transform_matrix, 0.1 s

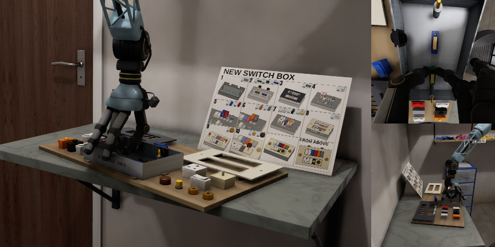R 619 -268 57, -2 1 -100, -98 22 2, 10, tips 0 -19 175, 30 96 175, 0 15 177, -30 108 170. Camera -355 -970 374, 86 46 -20, 48 -88 4
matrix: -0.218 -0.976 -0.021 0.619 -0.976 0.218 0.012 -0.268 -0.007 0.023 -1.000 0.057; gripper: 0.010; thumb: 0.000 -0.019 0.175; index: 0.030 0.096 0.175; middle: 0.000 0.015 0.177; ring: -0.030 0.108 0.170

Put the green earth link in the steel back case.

matrix: -0.219 -0.976 -0.018 0.617 -0.976 0.218 0.015 -0.269 -0.011 0.021 -1.000 0.053; gripper: 0.000; thumb: 0.000 -0.010 0.172; index: 0.030 0.095 0.176; middle: 0.000 0.001 0.172
